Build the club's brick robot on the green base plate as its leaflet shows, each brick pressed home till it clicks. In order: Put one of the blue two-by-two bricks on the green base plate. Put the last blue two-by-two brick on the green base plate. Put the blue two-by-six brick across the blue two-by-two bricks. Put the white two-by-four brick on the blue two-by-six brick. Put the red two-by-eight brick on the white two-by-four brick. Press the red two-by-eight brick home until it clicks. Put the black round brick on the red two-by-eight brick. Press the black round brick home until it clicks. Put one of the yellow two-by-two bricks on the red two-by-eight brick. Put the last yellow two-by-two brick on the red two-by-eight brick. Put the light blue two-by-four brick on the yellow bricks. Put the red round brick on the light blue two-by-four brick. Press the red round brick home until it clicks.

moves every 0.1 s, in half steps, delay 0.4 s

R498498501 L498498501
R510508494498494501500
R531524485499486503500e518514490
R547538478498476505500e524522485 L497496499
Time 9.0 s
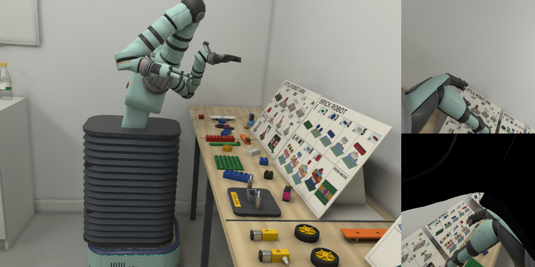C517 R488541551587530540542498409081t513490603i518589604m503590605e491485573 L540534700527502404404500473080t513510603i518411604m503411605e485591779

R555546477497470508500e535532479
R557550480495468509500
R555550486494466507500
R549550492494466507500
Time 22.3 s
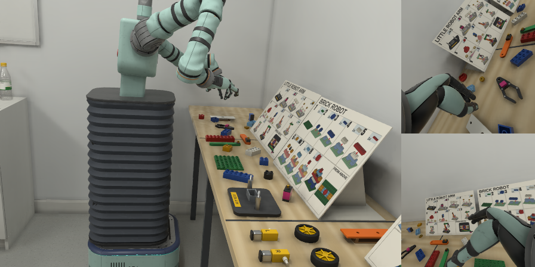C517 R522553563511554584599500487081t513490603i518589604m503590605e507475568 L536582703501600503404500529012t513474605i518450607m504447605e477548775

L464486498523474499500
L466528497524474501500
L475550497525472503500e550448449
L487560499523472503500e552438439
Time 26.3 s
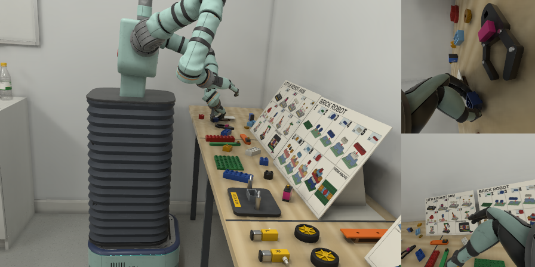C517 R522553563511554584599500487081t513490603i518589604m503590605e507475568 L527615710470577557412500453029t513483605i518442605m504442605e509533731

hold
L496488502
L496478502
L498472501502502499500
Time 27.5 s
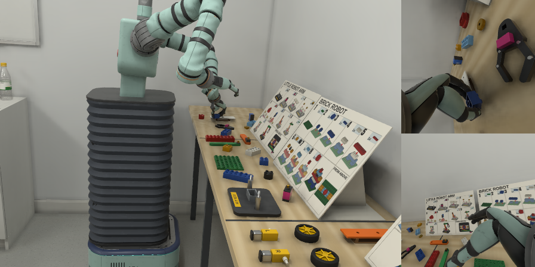C517 R522553562511554584599500487081t513490603i518589604m503590605e507475568 L529609709476585546411499455027t513482604i518442605m503441605e509529738

L507498501466504486500
L507498501466502486500
L507498501465502484500
L507498501465502484500
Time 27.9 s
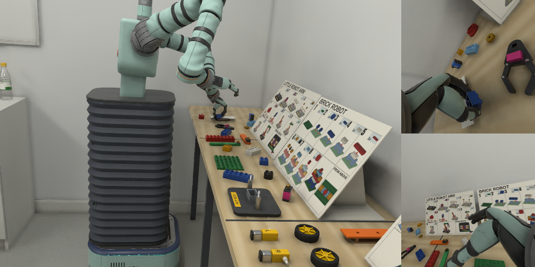C517 R522553563511554584599500487081t513490603i518589604m503590605e507475568 L531609708487597522410497457027t513481604i518442605m503441605e505529751

L506500500465502484500
L506500500465504484500
L507500501466504486500
L507500501464502487500e466508532
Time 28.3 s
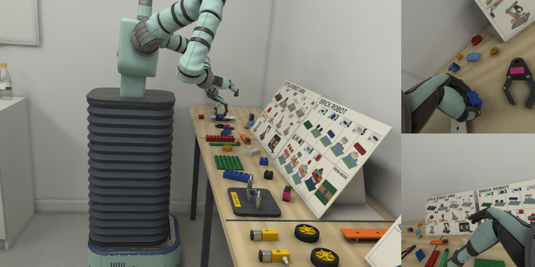C517 R522553563511554584599500487081t513490603i518589604m503590605e507475568 L534609707498600497408497460027t513481604i518442605m503441605e498530763

L508500499463502485500
L508500499465502484500
L506502500465502484500
L508502499465502484500e443550524
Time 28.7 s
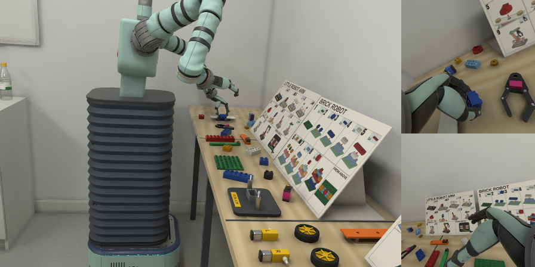C517 R522553563511554584599500487081t513490603i518589604m503590605e507475568 L536609706508595471407497463027t513481604i518442605m503441605e490533772

L508502499463502485500e432566518
L509502501463502485500e428570510
L506504500468502485500e432570498
L503518501481500491500
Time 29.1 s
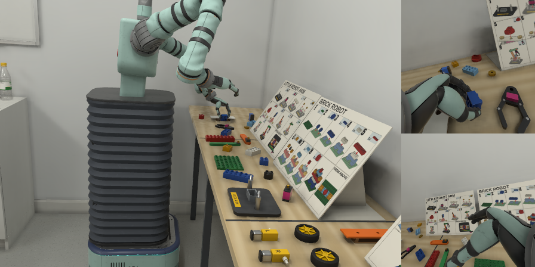C517 R522553563511554584599500487081t513490603i518589604m503590605e507475568 L538609704517585450406498465027t513481604i518442605m503441605e482537778

L501528502492500497500e472544486
L500522500e485530489
L497508499e493514494
L498502501499498498500e497504497
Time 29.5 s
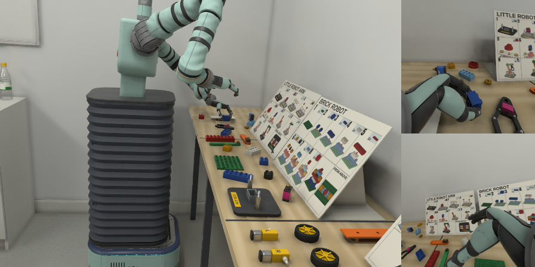C517 R522553563511554584599500487081t513490603i518589604m503590605e507475568 L541610703524566429405499468027t513481604i518442605m503441605e467551780

Lt501493498i499505499m500502499e499502498
Lt500497500i500502500m500501500
Lt500501500i500499500m500499500
Lt500501500i500499500m500499500
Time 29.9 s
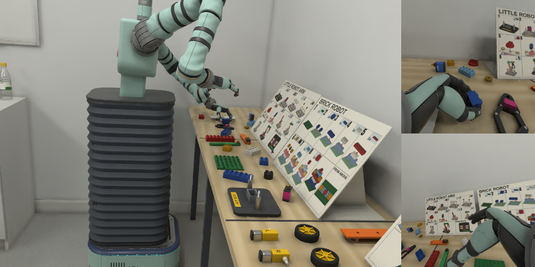C517 R522553563511554584599500487081t513490603i518589604m503590605e507475568 L541614703524564428405500468027t513481604i518442605m503441605e463557778

L498498501t500502500i500498500m500498500
Lt500502500i500497500m500497500
Lt500506500i500494500m500494500
Lt500506500i500492500m500493500
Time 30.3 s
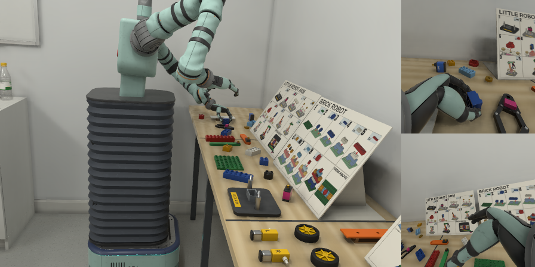C517 R522553563511554584599500487081t513490603i518589604m503590605e507475568 L541614703525564428405500467030t513483605i518441605m503440605e463557778

Lm500494500
hold
hold
hold
hold
